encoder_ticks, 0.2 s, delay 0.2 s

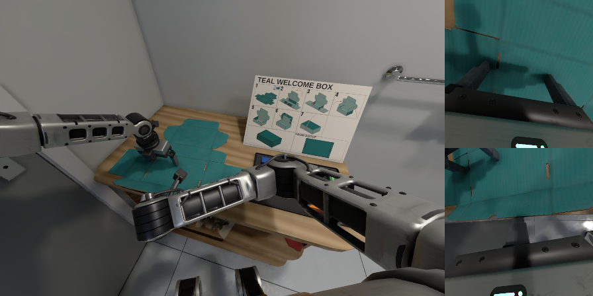R joints 55 -3 -94 103 22 -97 118, 343 118 46, 54 12 -83, -20 -94 -26, 0. L joints 88 30 -117 75 92 -55 27, 541 176 16, 14 -5 -99, -34 -94 0, 110. Torso joints 399. Base. Head -8 46. Camera 118 -12 494, 69 -10 -72, -14 -99 0
2672,2015,979,3220,2294,947,3389,0,3048,2384,716,2905,3090,1425,2354,110,399,0,0,2048,1954,2569

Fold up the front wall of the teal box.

2703,2062,1059,3217,2369,979,3323,0,3040,2382,712,2900,3088,1428,2348,110,398,0,0,2048,1953,2567
